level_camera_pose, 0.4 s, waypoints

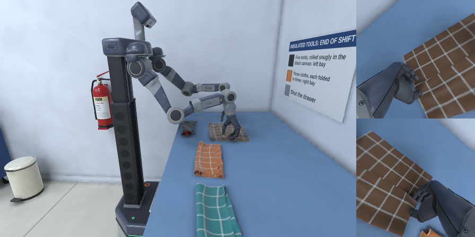R 270 429 1028, -44 88 16, 88 46 -10, 26, tips 15 27 124, 21 67 125, 4 67 125, -13 68 122, -27 70 109. L 316 430 1275, -47 88 -5, -88 -46 9, 26, tips 15 -27 124, 21 -67 125, 4 -68 125, -12 -68 121, -28 -70 110. Base. Camera 1282, -1 30 95, 100 4 0
R567607507456588516588546490026t500500500i500500500m500500500r500500500l500500500 L579607569453588495412454509026t500500500i500500500m500500500r500500500l500500500 B500500500

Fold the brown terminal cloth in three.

R592606505498600505599502484032t500496500i500503500m500503500r500503500l500503500 L601606561497600496401498515032t500503500i500497500m500497500r500497500l500498500
